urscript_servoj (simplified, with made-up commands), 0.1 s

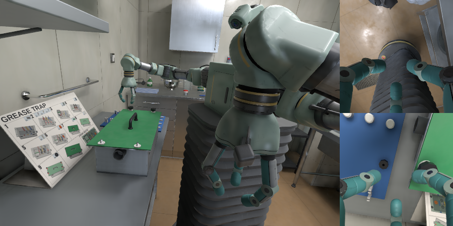R joints 80 69 -68 94 -140 130 101, 461 -465 204, -1 0 -100, 56 83 -1, 49, tips 0 -33 146, 28 16 146, -28 16 146. L joints 105 87 -79 131 -125 139 -16, 287 408 275, 0 0 -100, 99 -17 0, 34, tips 0 25 147, 21 -13 146, -22 -13 147. Torso joints 432. Base. Camera 469 618 492, -24 -92 -32, -97 23 7
right: servoj([1.3934, 1.1971, -1.1789, 1.6331, -2.4434, 2.2688, 1.7589])
right: rq_move(167)
right: set_thumb([0.000, -0.033, 0.146])
right: set_index([0.028, 0.016, 0.146])
right: set_middle([-0.028, 0.016, 0.146])
left: servoj([1.8378, 1.5186, -1.3853, 2.2897, -2.1843, 2.4291, -0.2732])
left: rq_move(194)
left: set_thumb([0.000, 0.025, 0.147])
left: set_index([0.021, -0.013, 0.146])
left: set_middle([-0.022, -0.013, 0.147])
set_torso([0.432])
set_base([0.000, 0.000, 0.0000])

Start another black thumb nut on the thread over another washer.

right: servoj([1.3953, 1.2199, -1.2580, 1.5376, -2.3666, 2.1309, 1.2101])
right: set_index([0.028, 0.017, 0.146])
left: set_thumb([0.000, 0.026, 0.146])
left: set_index([0.022, -0.013, 0.147])
left: set_middle([-0.022, -0.013, 0.146])
set_base([0.000, 0.000, 0.0002])
